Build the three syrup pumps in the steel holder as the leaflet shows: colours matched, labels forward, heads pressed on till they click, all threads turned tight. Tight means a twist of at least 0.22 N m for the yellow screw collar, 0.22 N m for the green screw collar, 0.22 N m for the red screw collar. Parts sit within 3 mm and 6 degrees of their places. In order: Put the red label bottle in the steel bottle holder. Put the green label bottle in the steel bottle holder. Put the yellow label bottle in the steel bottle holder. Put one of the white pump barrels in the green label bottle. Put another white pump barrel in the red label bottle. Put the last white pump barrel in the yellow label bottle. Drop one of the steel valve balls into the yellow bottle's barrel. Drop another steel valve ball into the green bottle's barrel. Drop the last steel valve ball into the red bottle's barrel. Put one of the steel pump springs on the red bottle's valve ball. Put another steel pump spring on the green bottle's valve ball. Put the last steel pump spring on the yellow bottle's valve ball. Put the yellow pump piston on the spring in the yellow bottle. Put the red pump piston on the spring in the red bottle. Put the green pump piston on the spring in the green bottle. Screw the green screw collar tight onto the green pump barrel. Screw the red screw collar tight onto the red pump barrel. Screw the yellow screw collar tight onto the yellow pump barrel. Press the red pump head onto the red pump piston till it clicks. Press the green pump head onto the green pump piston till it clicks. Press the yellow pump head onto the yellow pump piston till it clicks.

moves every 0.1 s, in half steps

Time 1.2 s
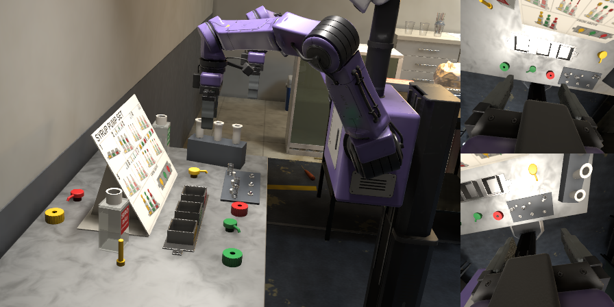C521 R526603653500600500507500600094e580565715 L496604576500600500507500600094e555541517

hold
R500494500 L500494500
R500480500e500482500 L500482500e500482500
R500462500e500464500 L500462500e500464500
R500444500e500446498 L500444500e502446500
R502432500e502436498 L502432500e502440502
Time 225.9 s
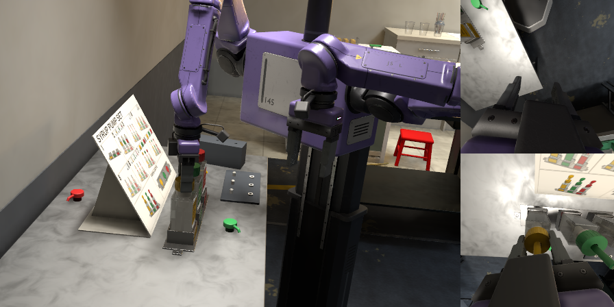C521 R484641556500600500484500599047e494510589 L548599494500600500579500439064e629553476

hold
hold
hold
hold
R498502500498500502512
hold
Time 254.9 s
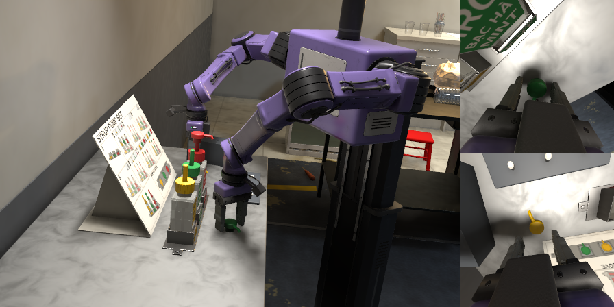C521 R483661659500600500493500400058e522578729 L514676572500600500581500559057e547566517

L500500500500500500460
L500500500500500500460
L500500500500500500490
L500496500500500500490
L500478500500498500490
L500452502500494500500
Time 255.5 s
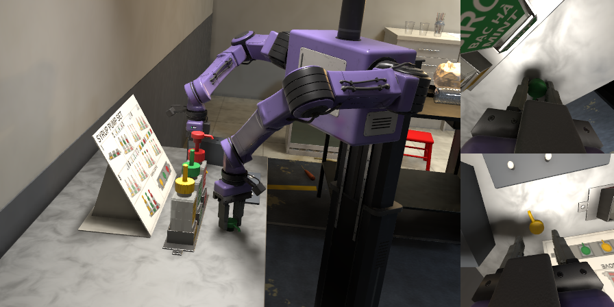C521 R483661659500600500493500400058e522578729 L514675572500600500581500559036e547565517

L497410510500480500500e510436497
L494376523500464498500e514414501
L489348535500450498500e515398515
L483338543500442498500e518394523
L472334548500438498500e519396533
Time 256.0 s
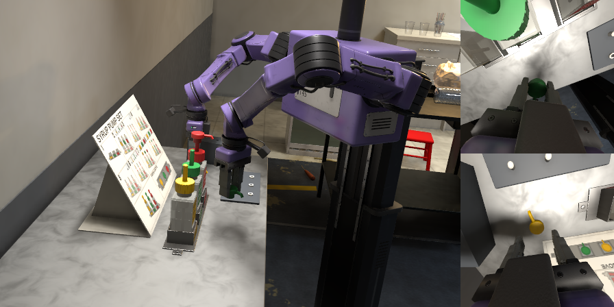C521 R483661659500600500493500400058e522578729 L512650577500600500562500578036e549550518

L460334547500436498500e519404539
L441338543500436498500e518416545
L425348534500438500500e512432549
L401376520500440500500e498458552
L386412507500444500500e482486556
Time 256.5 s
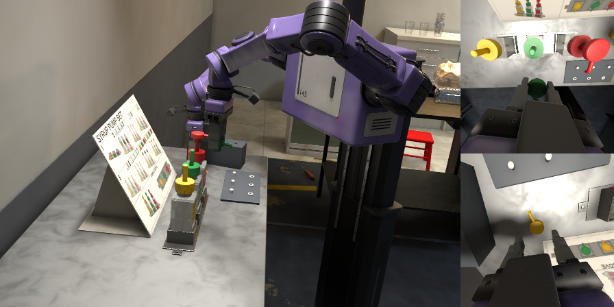C521 R484661659500600500493500400058e522579729 L499621584500600500525500597036e552534526

L391456495500454500500
L411488491500464500500
L443504491500478502500
L469506492500488502500
L486504497
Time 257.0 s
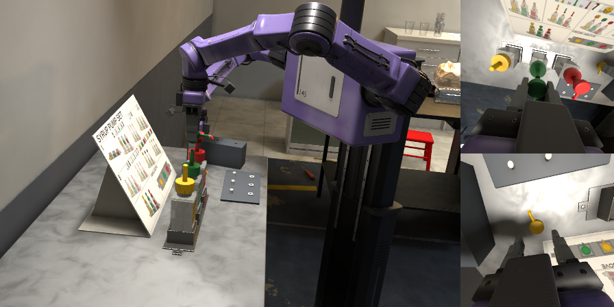C521 R483661659500600500493500400058e522579729 L485618582500600500506500600036e548536533

L496502498
hold
hold
hold
hold
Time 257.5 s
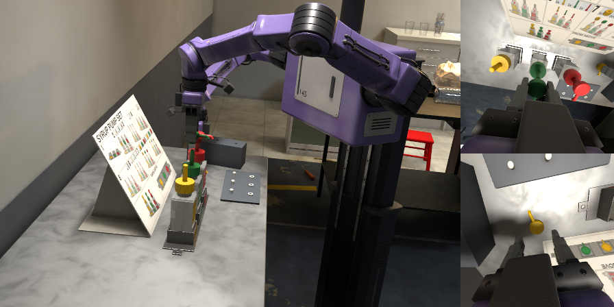C521 R483661659500600500493500400058e522579729 L485618582500600500505500600036e547536534

R504518500 L502514502500502500500
R506536502 L504526504500504500500
R506560502 L504536504
R502570502 L502536502
R502568500 L500534502
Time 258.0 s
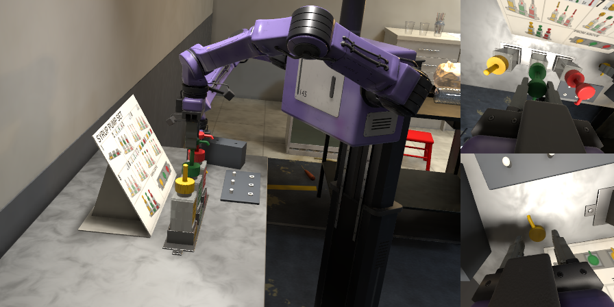C521 R484670660500600500493500400058e518577727 L485623583500600500507500600036e546538534

R500554500 L500532500e492520497
R502534500 L500530500
L502530500
hold
hold
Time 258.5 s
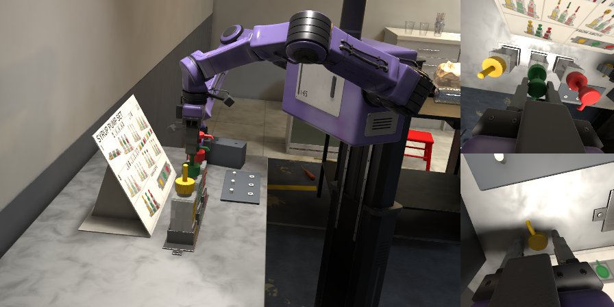C521 R485676660500600500493500400058e511574724 L485627583500600500507500600036e545540534

L500510498
L500500498
L500498498
hold
hold
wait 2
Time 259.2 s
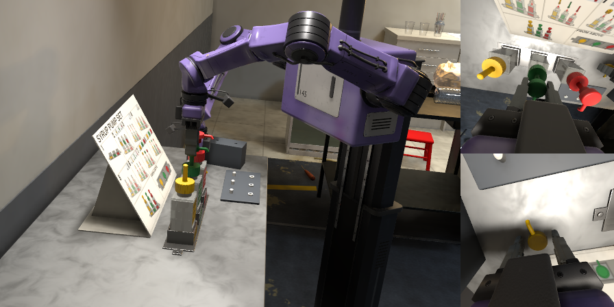C521 R484676660500600500493500400058e512574724 L485627583500600500507500600036e545541534

R500500500500500500460 L500498500500502500522
R500500500500500500460
R500500500500500500460
R500500500500500500463
R500496500 L500496500
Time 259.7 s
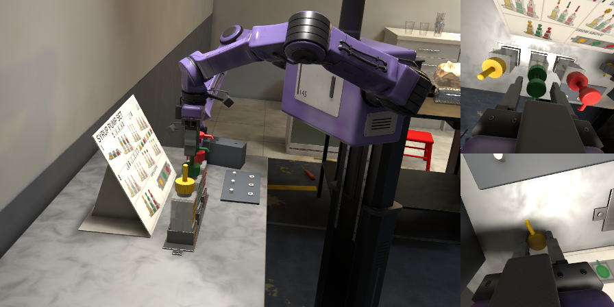C521 R484676660500600500493500400036e512574724 L485627583500600500508500600058e545541534

R500476500 L500476500
R498450496 L504450496
R487418483500502500500 L517416485
R473392466500504500500 L535396467e549442458
R455380435500506500500 L565402433e572436426
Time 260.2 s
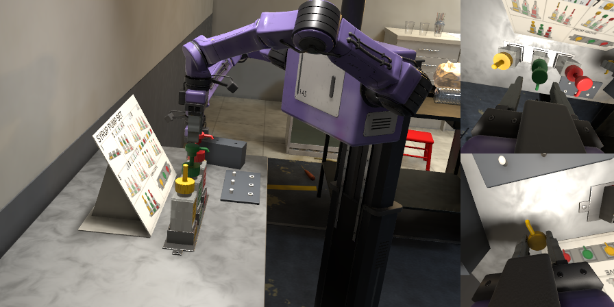C521 R483666658500600499492499400036e517576727 L487617581500600500508500600058e549535532

R440378407500508500500 L590426396e594444398
R432384383502510500500 L606456369e611456381
R431388369502512500500 L612482352e622476376
R440392358500512500500 L612500346e629494379
R450394354500512500500 L610514343e633512385
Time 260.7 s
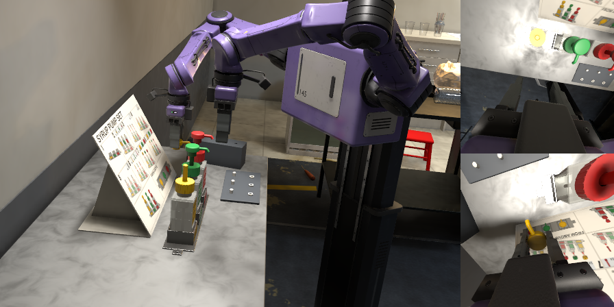C521 R469641634500600501485500401036e497560711 L507608555499600500508500600058e570527510

R464398348498512500500 L608522343e638528392
R475402344498512500500 L606528343e642542402
R489408338498512500500e456432359 L608534347e649556414
R502414333498512500500e468440354 L607536357e651566427
R518426330500512500500e480450349 L597532382e634566447
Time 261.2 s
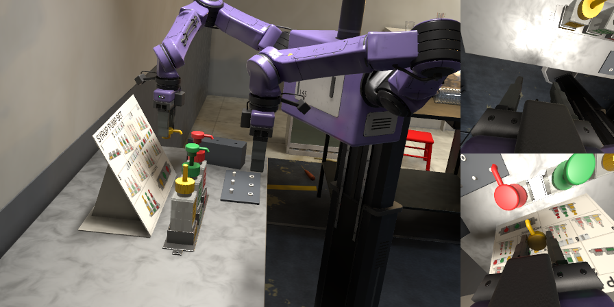C521 R465623604500600500477500403036e486544684 L527613525499600500508500600058e598535491

R532436329498512500500e489456346 L579526413
R546452330498510500500e501466343 L552518450
R556468331498510500500e511476345
R567488334e519492344
R571504344e524506352
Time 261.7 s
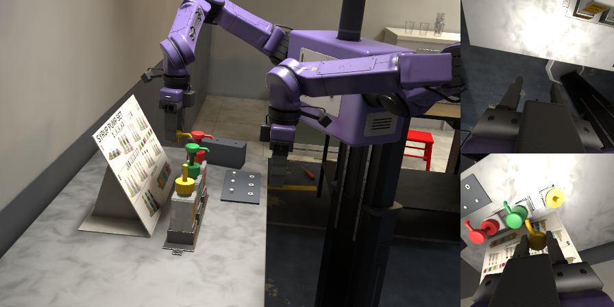C521 R475615571500600501470501404036e486538653 L536616517500600500508500600058e612542487

R566514372e524514380
R552518405
R533514443
R516510473
hold
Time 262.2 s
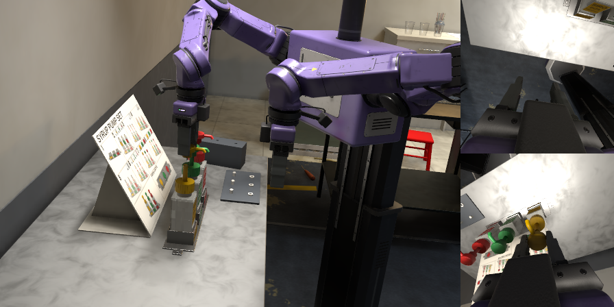C521 R484618555500600500470500405036e490540636 L536616517500600500508500600058e612542487

R500504498
hold
hold
R500500500
hold
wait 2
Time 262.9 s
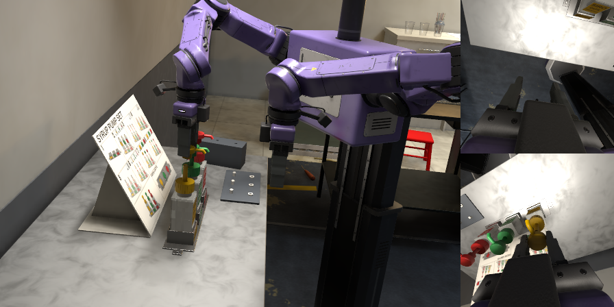C521 R484618555500600500470500405036e490540635 L536616517500600500508500600058e612542487

R498514504500504500500
R498528506500508500500
R498536506
R498536504
R500532500
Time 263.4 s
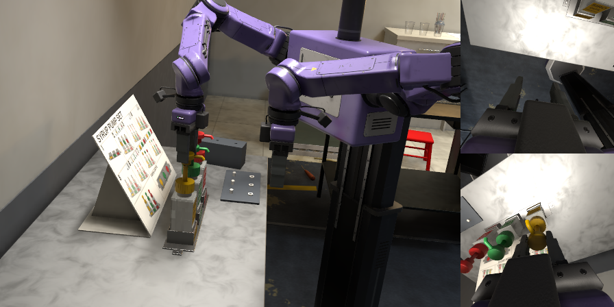C521 R484623555500600500467500406036e489541635 L536616517500600500508500600058e612542487

R500532500
R500530500
R500530502
R500526502 L500500500
hold
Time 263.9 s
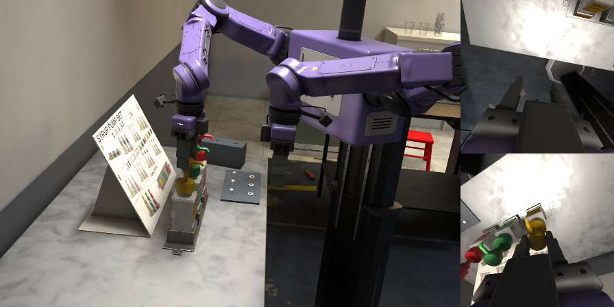C521 R484627555500600500467499406036e489543634 L536616517500600500508500600058e612542487

R500512500
R500500500
R500498500
R500498500500500500500
hold
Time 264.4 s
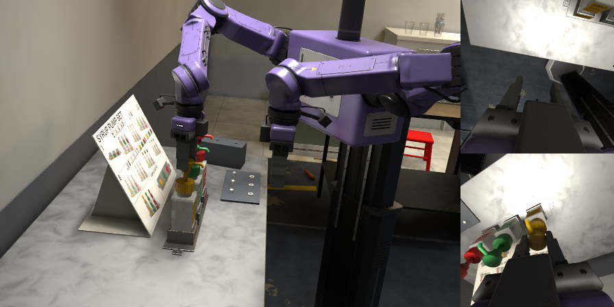C521 R484627555500600500467500406036e489543634 L536616517500600500508500600058e612542487

hold
hold
R500500500500500500532
hold
hold
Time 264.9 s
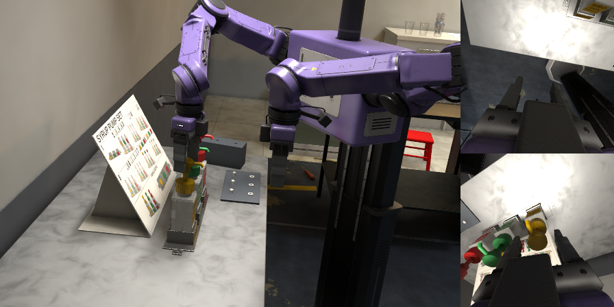C521 R484627555500600500467500406068e489543634 L536616517500600500508500600058e612542487

hold
R500496502
R500478502e498496506
R500454502
R507416509
R514384523
